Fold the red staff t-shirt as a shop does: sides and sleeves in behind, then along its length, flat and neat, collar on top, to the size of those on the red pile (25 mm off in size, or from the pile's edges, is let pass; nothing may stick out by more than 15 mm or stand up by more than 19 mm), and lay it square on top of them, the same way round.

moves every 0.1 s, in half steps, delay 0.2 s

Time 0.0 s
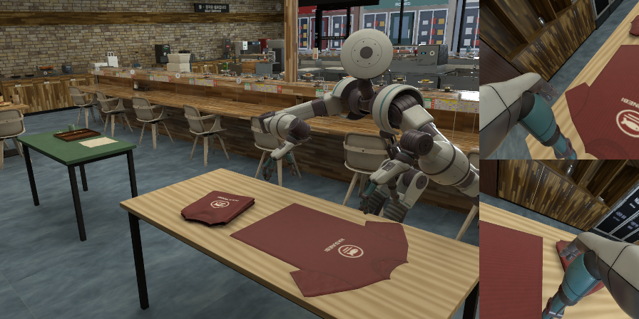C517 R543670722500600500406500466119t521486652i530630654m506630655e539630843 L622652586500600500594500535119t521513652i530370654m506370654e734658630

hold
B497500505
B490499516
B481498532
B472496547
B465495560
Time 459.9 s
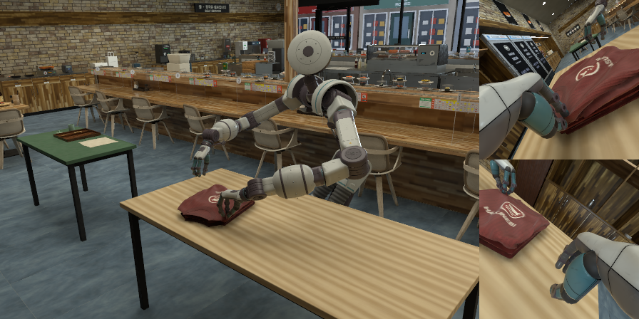C517 R433700825491598485449482416036t521529653i530586654m506586655e514649950 L475708701468593519580537452000t521455652i537441654m505442653e620641672

L505506497t502486495i492506497m501497499
L508508495499500498500t501503500i493489501m500486501
L507506496498500497500t501512501i496480501m500479502
L504502499497500495500t503515502i498480500m500479501
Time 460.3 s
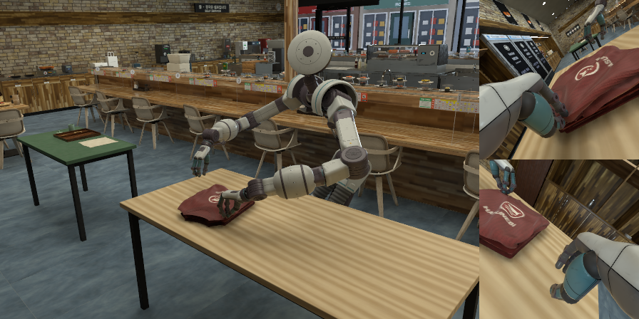C517 R433700825491598485449482416036t521529653i530586654m506586655e514649950 L476709700469593519580536452000t519453651i532436655m506436653e621641672

L503502501i498484499
L503502501498500497500t500504500i499495499m501496500
L504504499498500497500
L502500499498500497500t499499500
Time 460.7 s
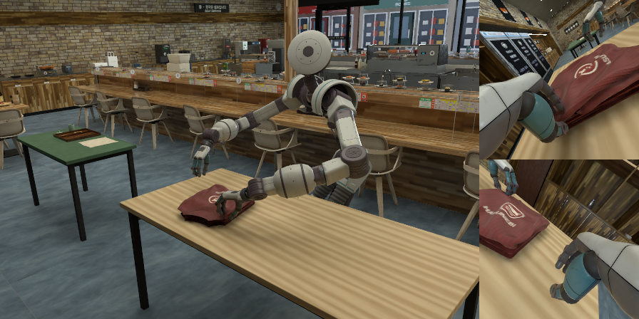C517 R433700825491598485449482416036t521529653i530586654m506586655e514649950 L477710700471594517581533452031t522467653i529416654m506416654e621639671

L503500501498500497500m500501500
L503500501498500497500
L504502499498500497500
L503502498499500496500
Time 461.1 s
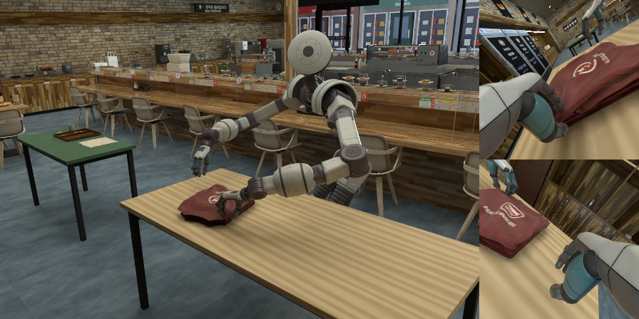C517 R433700825491598485449482416036t521529653i530586654m506586655e514649950 L477710700474595515582531451029t521466653i530417654m506418654e620638671

L502500499498500497500
L500496500498500497500
L499488503498500497500
L499480503498500497500
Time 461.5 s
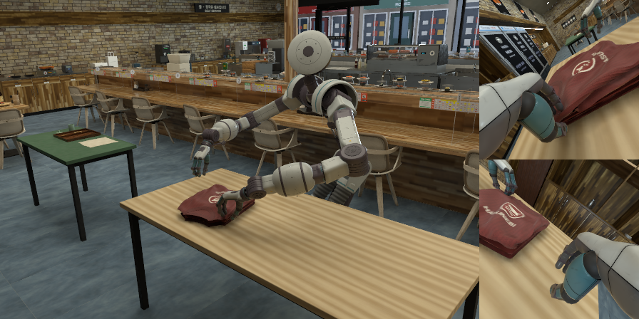C517 R433700825491598485449482416036t521529653i530586654m506586655e514649950 L478710699476596514582528451029t521466653i530417654m506418654e620637671

L499472506497500495500
L503468512497502495500
L506466524498502497500
L515470533499500496500
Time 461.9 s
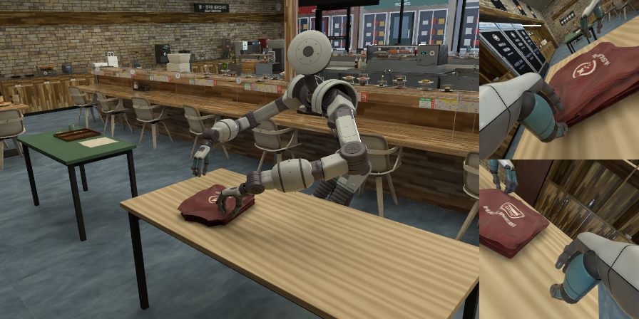C517 R433700825491598485449482416036t521529653i530586654m506586655e514649950 L478704701479597512583524450028t521466653i530417654m506418654e619633669

L522476545
L528480554498500497500
L529486555
L528490554e510480493
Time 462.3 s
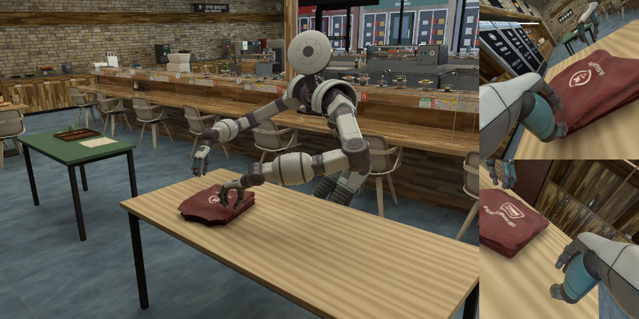C517 R433700825491598485449482416036t521529653i530586654m506586655e514649950 L483699711482598510584521450028t521466653i530417654m506418654e622629668

L528500554
L526500550
L526500550
L523500550
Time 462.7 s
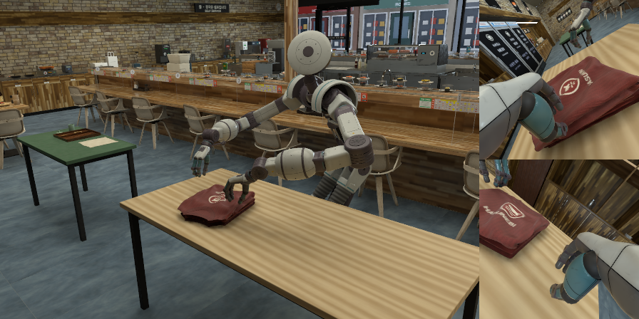C517 R433700825491598485449482416036t521529653i530586654m506586655e514649950 L488698721482598510584521450028t521466653i530417654m506418654e624626667

L519500545
L517500537
L513500527
L509500518
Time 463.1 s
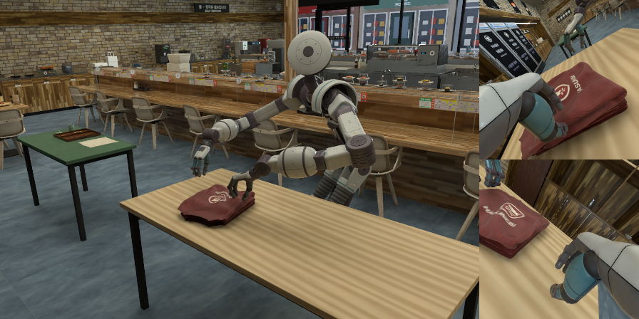C517 R433700825491598485449482416036t521529653i530586654m506586655e514649950 L492698730482598510584521450028t521466653i530417654m506418654e625626667

L504500509
hold
hold
L502504503501500497500
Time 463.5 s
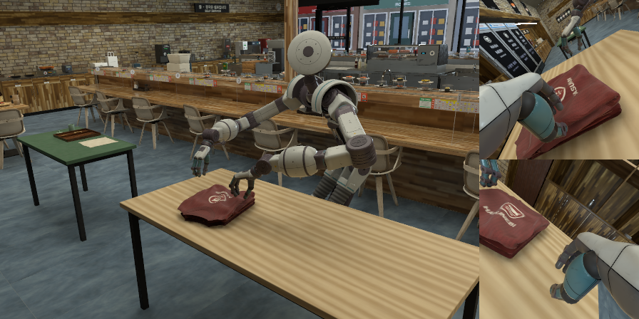C517 R433700825491598485449482416036t521529653i530586654m506586655e514649950 L493698733482598510584521450028t521466653i530417654m506418654e626626667

L504506509499500496500
L504510514497500495500
L505512516496500493500
L505514516496500493500
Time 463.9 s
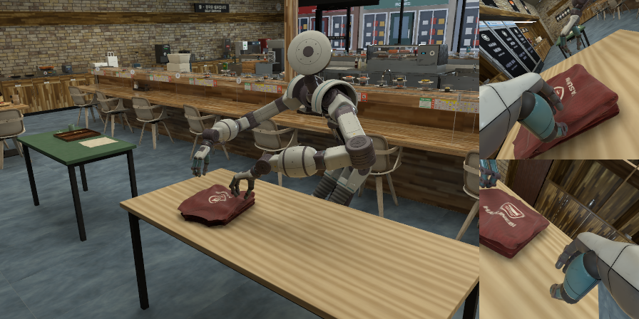C517 R433700825491598485449482416036t521529653i530586654m506586655e514649950 L494699734484598510584519450028t521466653i530417654m506418654e625628667

L504514514496500493500
L502514511497500495500
L503514508497502495500
L502516506496502493500
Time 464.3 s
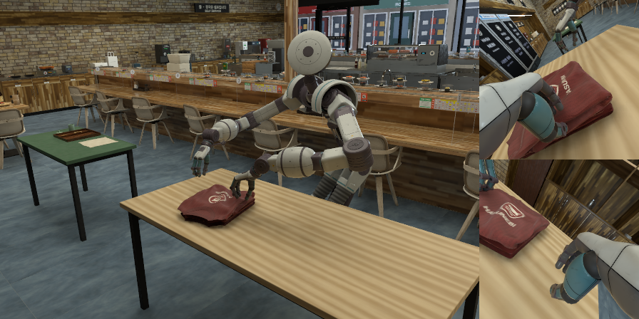C517 R433700825491598485449482416036t521529653i530586654m506586655e514649950 L495702737489599507585513449028t521466653i530417654m506418654e622630668

L501516504496500493500
L498512501497500495500
L498508501498500497500
L500504500
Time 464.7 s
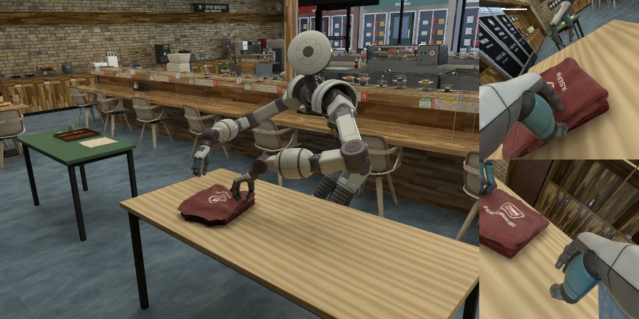C517 R433700825491598485449482416036t521529653i530586654m506586655e514649950 L496706738493600504585508448028t521466653i530417654m506418654e620633669

L500502500499500498500
hold
hold
L502504499
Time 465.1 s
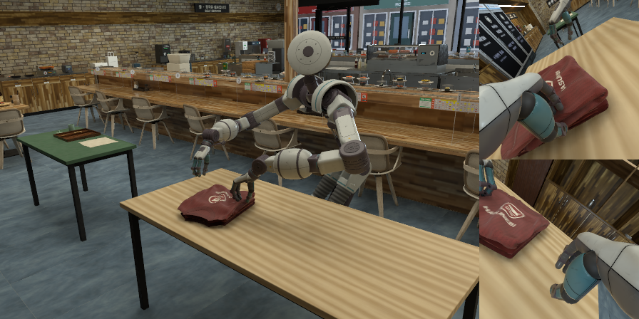C517 R433700825491598485449482416036t521529653i530586654m506586655e514649950 L495706738494600503585507448028t521466653i530417654m506418654e619633669

L502506499501500502500
L502506499
L500506500501500502500
L500504500501500502500
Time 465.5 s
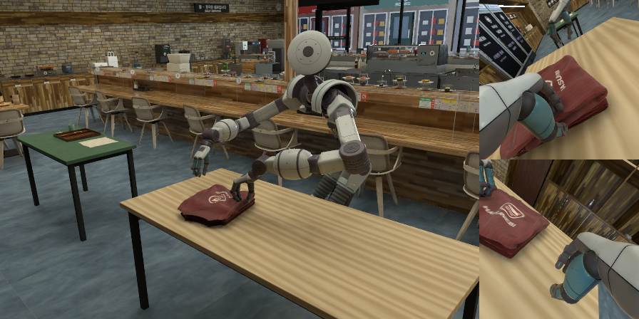C517 R433700825491598485449482416036t521529653i530586654m506586655e514649950 L496707738494600504585507448028t521466653i530417654m506418654e620633669

hold
hold
L498500501501500502500t500499500m500502500
L497502502t500496500i500503500m500505500
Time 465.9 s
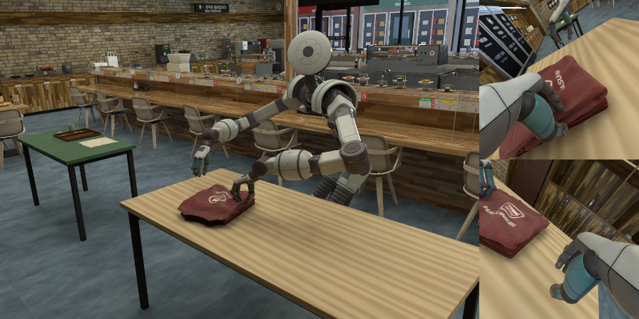C517 R433700825491598485449482416036t521529653i530586654m506586655e514649950 L496708738493600504585508448028t521466653i530417654m506418654e620633669

L497502502501500502500
L497500502502500503500t500496500i500503500m500505500
L497500502t500496500i500503500m500505500
L497500502502500503500t500496500i500503500m500505500
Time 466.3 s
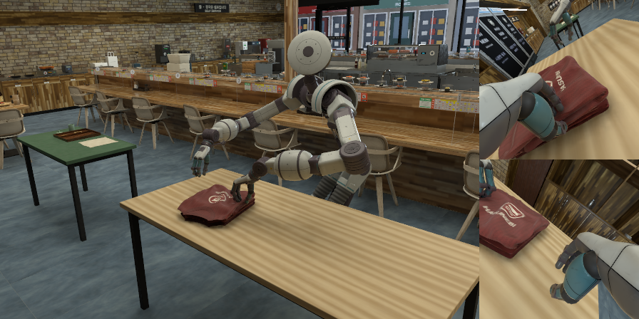C517 R433700825491598485449482416036t521529653i530586654m506586655e514649950 L495708738491599506585510448021t521462653i530420654m506423654e620634669

L497500502503500505500t500496500i500503501m500505500
L497500502503500505500t500496500i500503501m500505500
L497500502504500507500t500496500i500504500m500505500
L498500501504498507500t500496500i500506500m500506500
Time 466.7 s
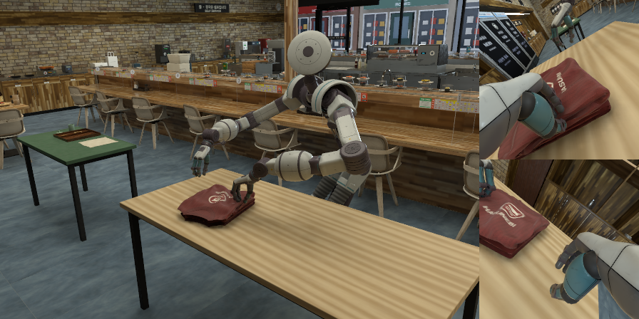C517 R433700825491598485449482416036t521529653i530586654m506586655e514649950 L494708739488599507585514449011t521458653i530424655m506429655e621634669

Lt500496500i500506500m500506500
L500502500501500502500t500496500i500506500m500506499
Lt500495500i500507499m500506499
Lt500495499i500507499
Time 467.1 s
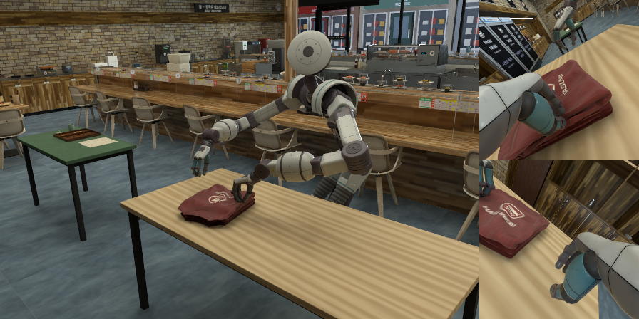C517 R433700825491598485449482416036t521529653i530586654m506586655e514649950 L494708739485598509584518449001t521454653i530431655m506435655e622634669

Lt500494499i500506499
Lt500498499i500506499
L500500500t501485495i499510496m500506497
Lt503471489i499518492m501511495
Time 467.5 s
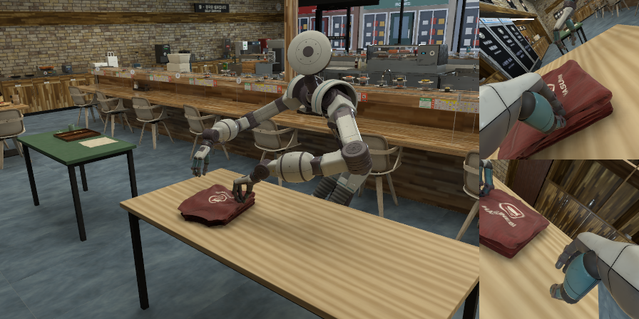C517 R433700825491598485449482416036t521529653i530586654m506586655e514649950 L494708739485598509584518449000t521454654i530434655m506437655e622634669

Lt505460481i499524487m501513492
Lm501512493
Lt505462482
hold
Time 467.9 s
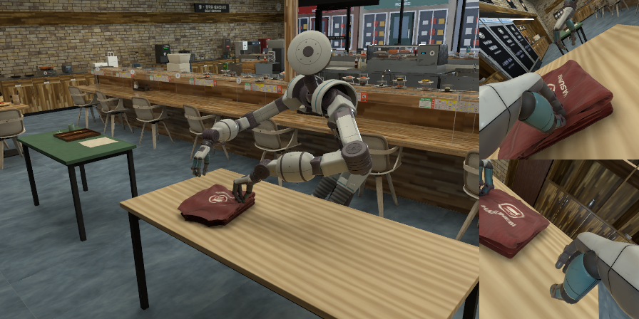C517 R433700825491598485449482416036t521529653i530586654m506586655e514649950 L493708739485598509584518449000t521451653i529434655m505441653e622634669

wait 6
L500500500
L500498500499500498500t504474488i500518492m502503497
Lt502496497i501500498m501489500
L500496500t501514500i501483501m500477502
L502494499t500518501i500483500m500480501
L502492499t500519501i500486500m500486501
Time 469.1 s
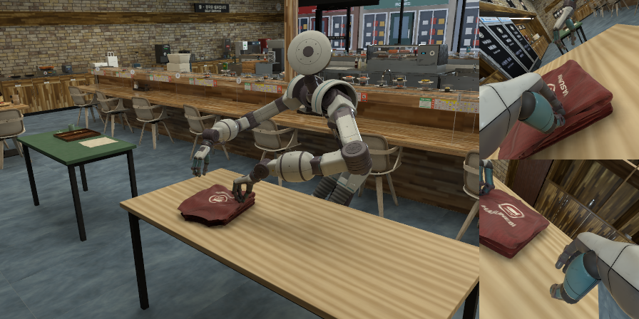C517 R433700825491598485449482416036t521529653i530586654m506586655e514649950 L494707739486599509584517449000t521450652i530431654m506434653e622634669

L503492498t500508500i500496499m501496500
L503490498t500502500
L505486497t500499500i500501500
L507484496
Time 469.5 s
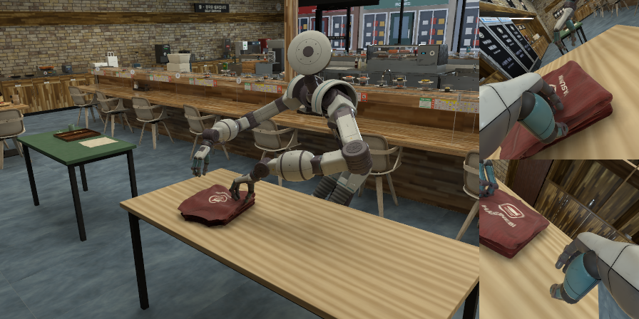C517 R433700825491598485449482416036t521529653i530586654m506586655e514649950 L494705739486599509584517449032t521468653i530416654m506417655e623632669

L506484491
L506484487501500502500
L506478477502500503500
L509474470502500503500
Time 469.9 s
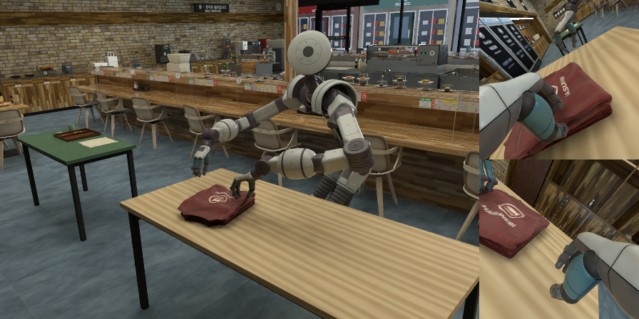C517 R433700825491598485449482416036t521529653i530586654m506586655e514649950 L495702737485599509584517449030t521468653i530417654m506417655e624629668

L512474459502500503500
L513480454502500503500
L511488447502500503500
L508498447
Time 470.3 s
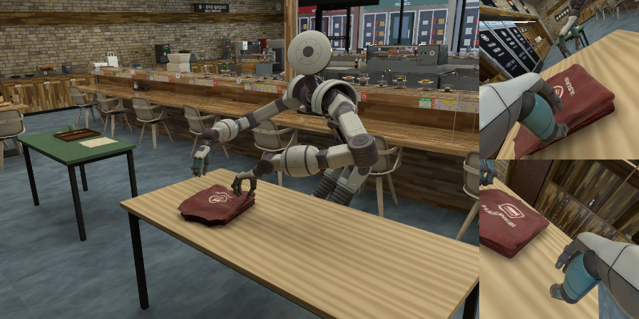C517 R433700825491598485449482416036t521529653i530586654m506586655e514649950 L497697730483598510584520449030t521467653i530417654m506417655e630622666

L502502444501500502500
L498502442501500502500
L493500442502500503500e508484497
L490500440
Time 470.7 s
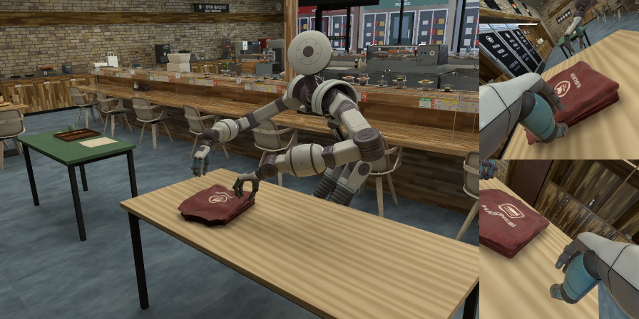C517 R433700825491598485449482416036t521529653i530586654m506586655e514649950 L499697717481597512583522449030t521467653i530417654m506417655e634618665

L485500436501498502500
L483502437501498502500
L482500443
L483500452
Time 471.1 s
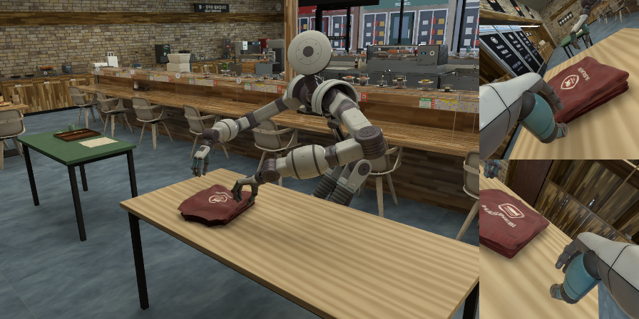C517 R433700825491598485449482416036t521529653i530586654m506586655e514649950 L496696706479597513583524450030t521467653i530417654m506417655e634617665

L486500464501500502500
L491500475
L496502486
hold
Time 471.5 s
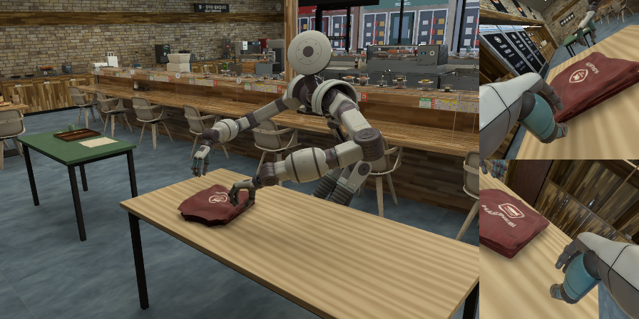C517 R433700825491598485449482416036t521529653i530586654m506586655e514649950 L493696696478597514583526450030t521467653i530417654m506417655e633619665

L500500500
hold
R499500498
R496500493
R490500485500496500500
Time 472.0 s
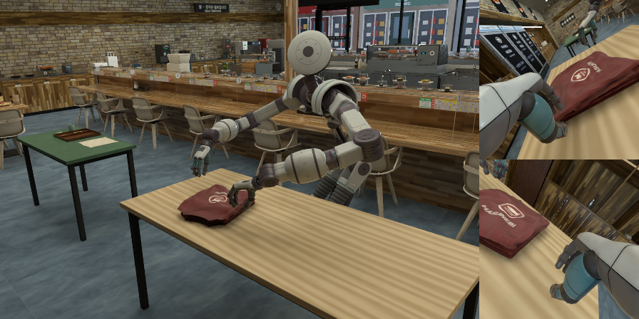C517 R433700825491598485449482416036t521529653i530586654m506586655e514649950 L493696695478597514583526450030t521467653i530417654m506417655e632619665

R483502478500494500500
R478502469498492501500
R472502461498490501500
R469502453498490501500
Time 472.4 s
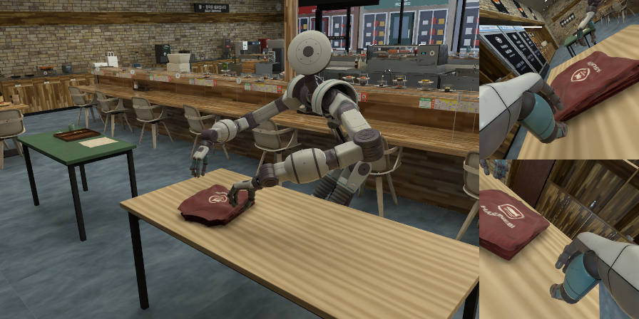C517 R431700821492598484452482414036t521529653i530586654m506586655e511650945 L493696695478597514583526450030t521467653i530417654m506417655e632619665

R467502450498488501500
R469504449497488502500
R469502449497488502500
R472506449499488503500
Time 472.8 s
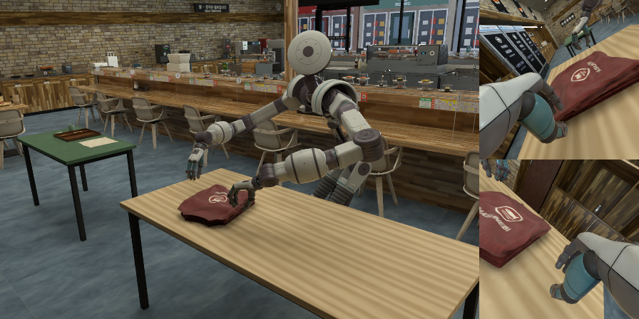C517 R424701811493598482460481411036t521529653i530586654m506586655e505651933 L493696695478597514583526450030t521467653i530417654m506417655e632619665

R471504448499488503500
R472504446498490501500
R474506445500490500500
R477506446500488500500e475494435
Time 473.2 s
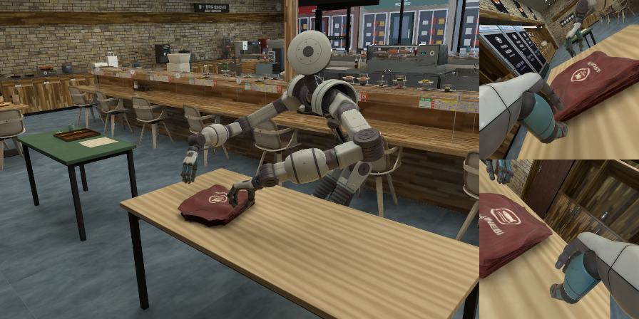C517 R417702798494598480469479407036t521529653i530586654m506586655e499653920 L493696695478597514583526450030t521467653i530417654m506417655e632619665

R480506451500490500500
R482506462501492502500
R488504470501494502500
R492504481
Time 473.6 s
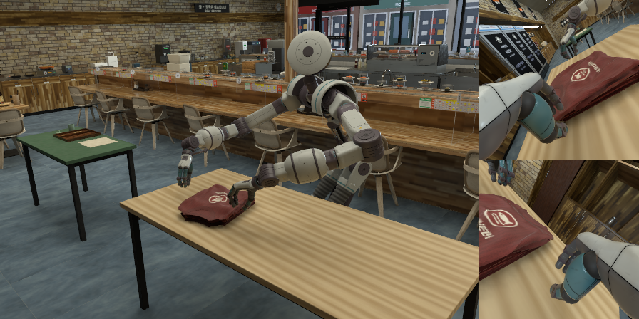C517 R413703789495598480475479405036t521529653i530586654m506586655e495652907 L492696695478597514583526450030t521467653i530417654m506417655e632619665

R495502489498498501500
R498500497
hold
hold
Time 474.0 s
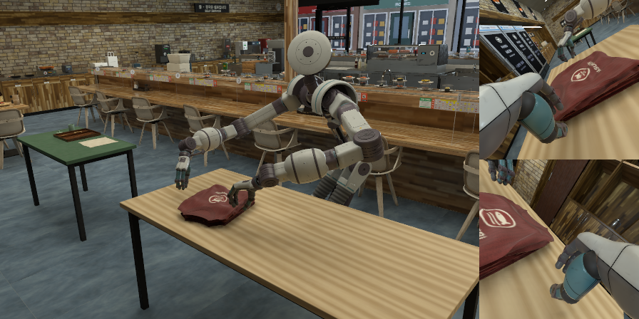C517 R412704785495598479478479405036t521529653i530586654m506586655e494652903 L493696695478597514583526450030t521467653i530417654m506417655e632619665

R497502492
R494502483
R490502470502498499500
R488502463503496501500
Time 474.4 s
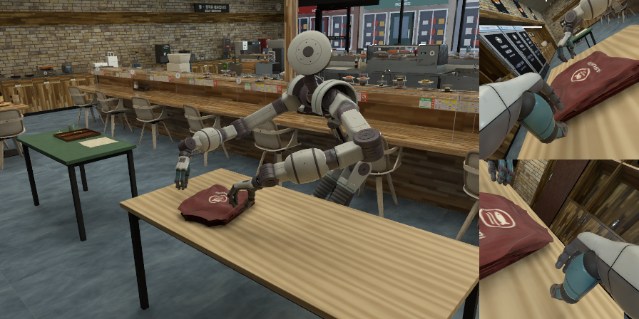C517 R411704784495598479478479405036t521529653i530586654m506586655e494652901 L493696696478597514583526450030t521467653i530417654m506417655e632619665

R484504458503496501500
R483506456
R482504454502498499500
R484502453503496501500
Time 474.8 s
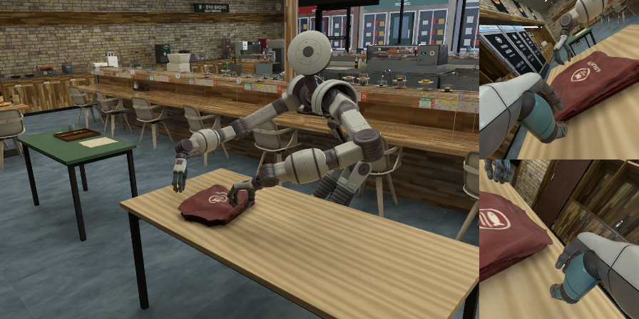C517 R408705775496598481480480404036t521529653i530586654m506586655e492650890 L493696695478597514583526450030t521467653i530417654m506417655e632619665

R483504452
R482504454501498502500
R483502456501498502500
R487502461503498501500
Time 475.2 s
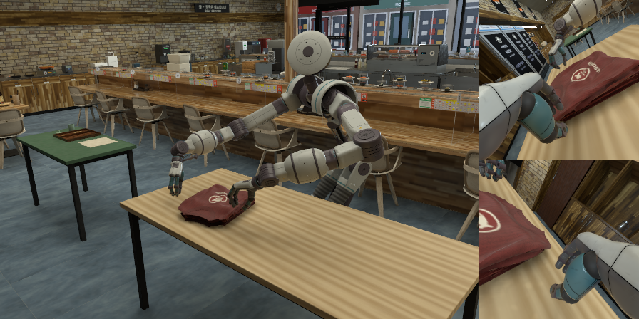C517 R404705765497598482482481403036t521529653i530586654m506586655e490647875 L493696695478597514583526450030t521467653i530417654m506417655e632619665

R489502469503498501500
R490502478
R495502489
R498500497500500500500
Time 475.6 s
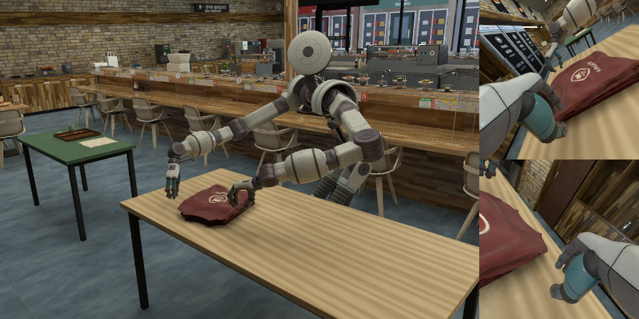C517 R402706758497599483484483403036t521529653i530586654m506586655e490644864 L493696695478597514583526450030t521467653i530417654m506417655e632619665

hold
hold
R501502497500502500500t500498500i500502500m500503500
R502504496501506497500t500494500i500506500m500506500
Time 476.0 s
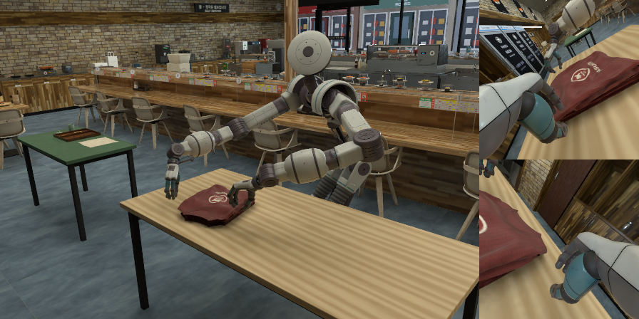C517 R402706758497598483484483403036t521529653i530586654m506586655e490643863 L493696696478597514583526450030t521467653i530417654m506417655e632619665

R503506493502512496500t500493500i500507501m500508500
R505506492504516495500e498498508
R508508490503518493500t500497500e498498508
R510510489505520492500i500501500e500500507
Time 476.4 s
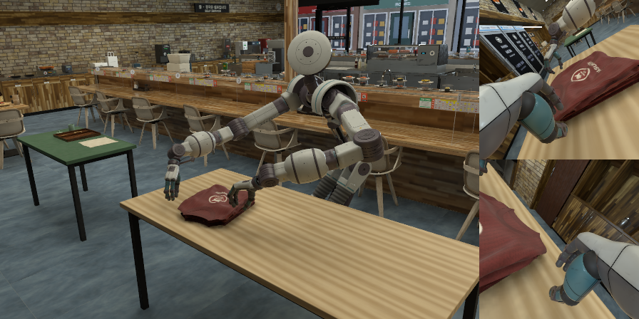C517 R403707756499599485476485404050t521523653i530593655m506594655e490643863 L493696695478597514583526450030t521467653i530417654m506417655e632619665

R513514487505522492500e501504504
R513512484505522492500e501504504
R513510484503522491500e500502500
R516512485503520491500
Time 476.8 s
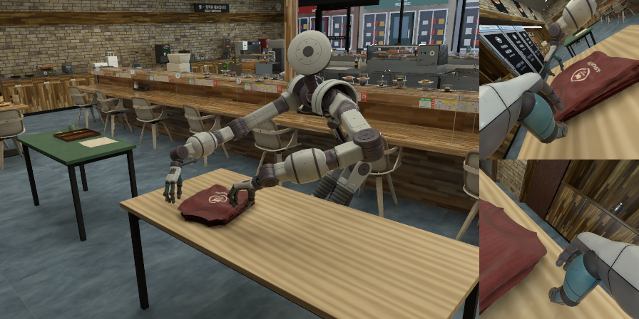C517 R405709754503599488461490409052t521522653i530594655m506594655e490644864 L492696695478597514583526450030t521467653i530417654m506417655e632619665

R518510484502520489500
R521512481502520489500
R522514483502518489500
R521510484502516492500
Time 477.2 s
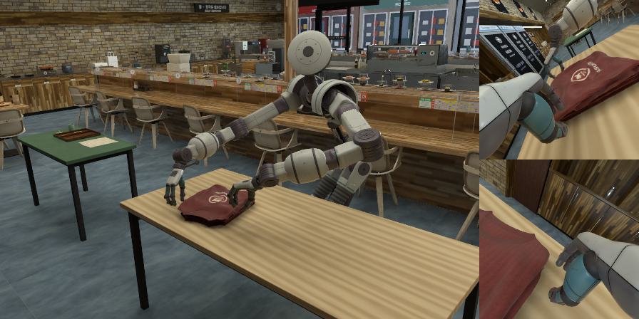C517 R409712750509599489446495416052t521522653i530594655m506594655e491644863 L493696695478597514583526450030t521467653i530417654m506417655e632619665

R516508487503512493500
R511506491502508496500
R506504494501504497500
R502502499
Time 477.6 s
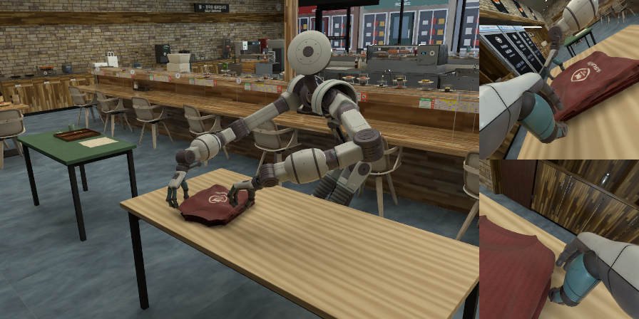C517 R413714747513599489438500421052t521522653i530594655m506594655e491645862 L493696695478597514583526450030t521467653i530417654m506417655e632619665

hold
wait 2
R502500499
R505500497
R507500496
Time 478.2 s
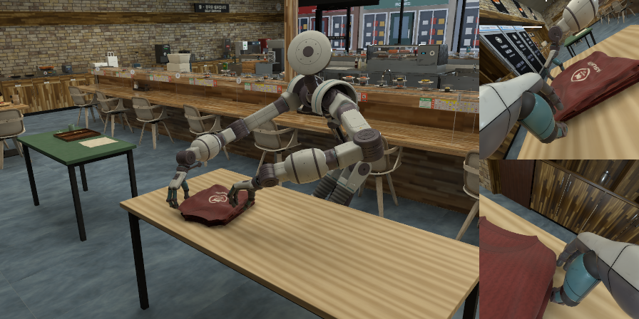C517 R413714747514598489438500421052t521522653i530594655m506594655e491645862 L493696695478597514583526450030t521467653i530417654m506417655e632619665

R508500495
R510500493
R512498492
R513498494
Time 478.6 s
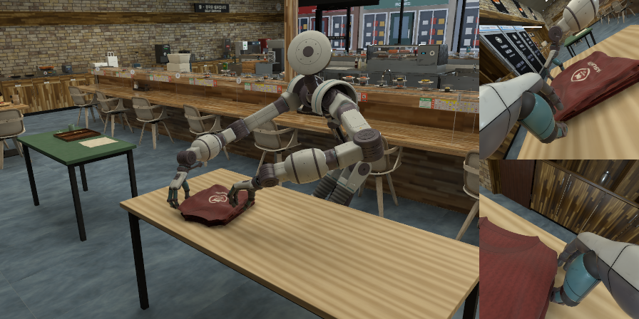C517 R415714746514598489438500421052t521522653i530594655m506594655e491646862 L493696695478597514583526450030t521467653i530417654m506417655e632619665

R511498495
R508496495
R508492495
R508488495
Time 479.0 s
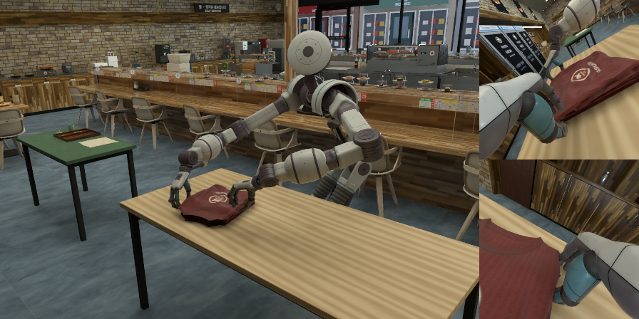C517 R417714745513599489438500421052t521522653i530595655m506594655e492646863 L492696695478597514583526450030t521467653i530417654m506417655e632619665

R508488495i500499499
R510490493t501500500
R510494493
R510496493i500501500
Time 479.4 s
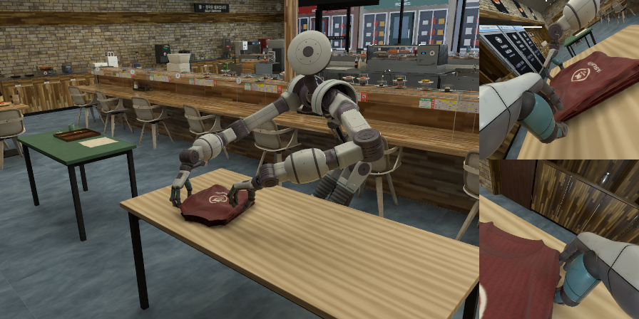C517 R418711744513598489438500421052t520522653i530594654m506594655e491645864 L492696695478597514583526450030t521467653i530417654m506417655e632619665

R508498495
R508500497e498494504
R504500499e498494504
R502500499
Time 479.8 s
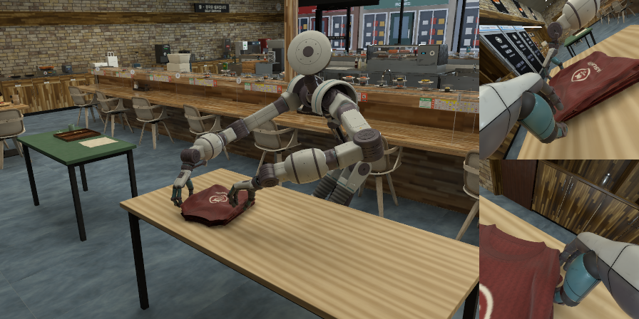C517 R420711743514598489438500421052t521522653i530594654m506594655e491645864 L493696695478597514583526450030t521467653i530417654m506417655e632619665

hold
hold
hold
hold
